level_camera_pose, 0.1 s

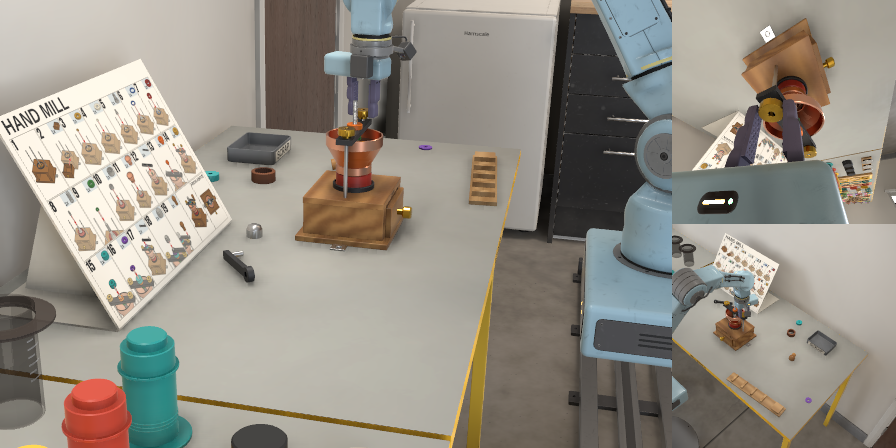R 62 363 1520, 0 100 -1, 87 -1 -49, 26. Base. Camera 1312, 1 35 94, 100 -2 0
R515591630500600499587499451026 B500500500

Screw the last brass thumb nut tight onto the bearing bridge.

R514591629500600500556500417016
